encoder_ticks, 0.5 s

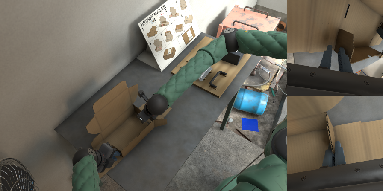R joints 67 4 -94 97 38 -87 89, 668 273 18, 48 6 -88, 12 -99 0, 3. L joints 73 86 -99 109 117 -52 13, 584 501 35, 6 -57 -82, 11 -81 57, 16. Torso joints 722. Camera 126 672 1041, 49 -38 -79, -67 -74 -6
2815,2093,978,3155,2477,1061,3063,3,2879,3023,918,3290,3382,1458,2194,16,722

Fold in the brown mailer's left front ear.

2811,2093,975,3149,2478,1073,3056,5,2897,2994,894,3338,3325,1501,2281,0,721
